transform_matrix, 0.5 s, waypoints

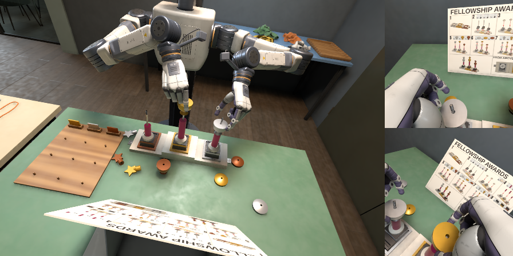R 565 104 1044, -8 25 -97, 96 26 -1, 31, tips 14 15 124, 15 76 125, 7 45 63, -10 43 56, -22 42 51. L 562 241 998, 23 -40 -89, -86 -50 0, 43, tips 15 -7 124, 15 -87 125, 6 -44 74, -10 -40 66, -22 -39 60. Base. Camera 1067 156 1417, -72 -2 -69, -14 98 12
right matrix: -0.252 0.965 -0.076 0.565 0.933 0.264 0.246 0.104 0.258 -0.009 -0.966 1.044; gripper: 0.031; thumb: 0.014 0.015 0.124; index: 0.015 0.076 0.125; middle: 0.007 0.045 0.063; ring: -0.010 0.043 0.056; little: -0.022 0.042 0.051
left matrix: 0.447 -0.865 0.231 0.562 -0.766 -0.502 -0.401 0.241 0.463 0.003 -0.886 0.998; gripper: 0.043; thumb: 0.015 -0.007 0.124; index: 0.015 -0.087 0.125; middle: 0.006 -0.044 0.074; ring: -0.010 -0.040 0.066; little: -0.022 -0.039 0.060
base: 0.000 0.000 0.000

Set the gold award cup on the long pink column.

right matrix: -0.252 0.965 -0.077 0.566 0.933 0.263 0.246 0.104 0.258 -0.009 -0.966 1.011; gripper: 0.015; thumb: 0.015 0.027 0.123; index: 0.016 0.063 0.123
left matrix: 0.447 -0.865 0.230 0.562 -0.766 -0.503 -0.401 0.241 0.463 0.003 -0.886 0.998; middle: 0.006 -0.043 0.073; ring: -0.010 -0.040 0.065; little: -0.021 -0.039 0.059
